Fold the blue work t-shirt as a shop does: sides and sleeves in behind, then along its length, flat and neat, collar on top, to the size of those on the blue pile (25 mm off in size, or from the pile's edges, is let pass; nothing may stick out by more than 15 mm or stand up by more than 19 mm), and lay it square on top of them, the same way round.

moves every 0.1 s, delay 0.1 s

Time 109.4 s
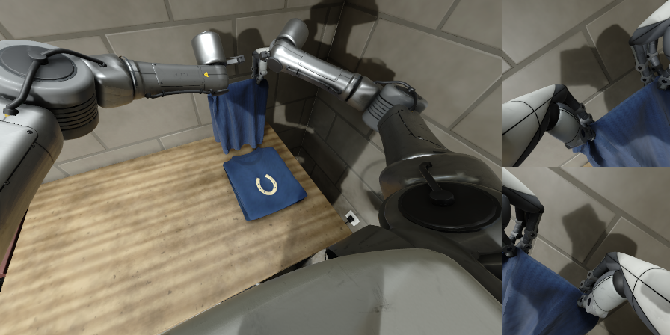C552 R506591438483598514454479587001t516536634i526553635m507554637r489552631e589567349 L469591422501597523533521408001t516464635i525448635m507445637r489448631e430533309 E476552

Rt506545476 Lt507453475
Rt506545476 Lt507453475
R500498498t506545476 L500498496t507453475
Rt506545476 Lt507453475
Rt506545476 Lt507453475
Rt506545476 Lt507453475
Rt506545476 Lt507453475
Rt506545476 Lt507453475
Rt506545476 Lt507453475
Rt506545476 Lt507453475
Rt506545476 Lt507453475
R500499497t506545476 L499500497t507453475
R501501495t506545476 L500502495t507453475
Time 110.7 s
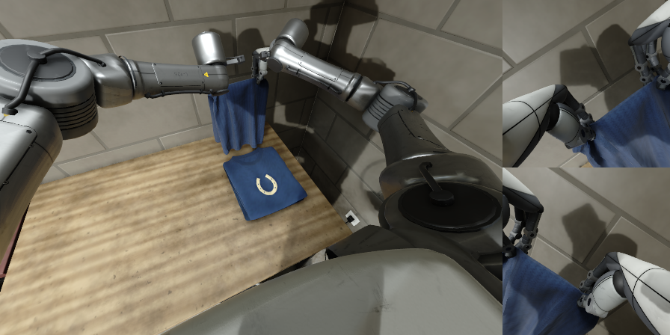C552 R506591438483598514454479587001t516536634i526553635m507554637r489552631e589567349 L469591422501597523533521408001t516464635i525448635m507445637r489448631e430533309 E476552

R502503494t506545476 L501504493t507453475e503502501
R502505492t506545476 L502505491t507453475
R503505490t506545476 L503504490t507453475
R504504488t506545476 L503504488t507453475
R504502487t506545476 L503503487t507453475
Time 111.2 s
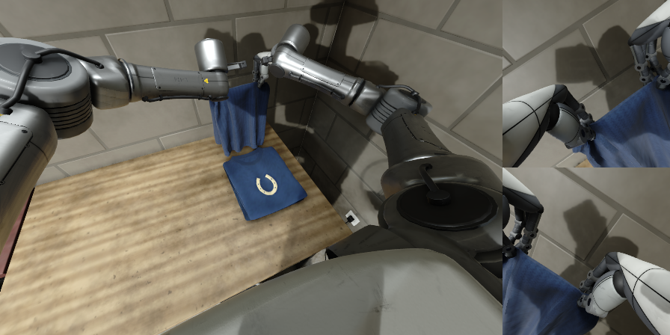C552 R508593435483597514454479587001t516536634i526553635m507554637r489552631e592568347 L470594419501597523533521408001t516464635i525448635m507445637r489448631e428533309 E476552

R504502487t506545476e508499496 L504501486t507453475
R504501486t506545476 L505501486t507453475
R505501486t506545476 L505500486t507453475
R505500486t506545476 L505500485t507453475
R505500486t506545476 L505500485t507453475
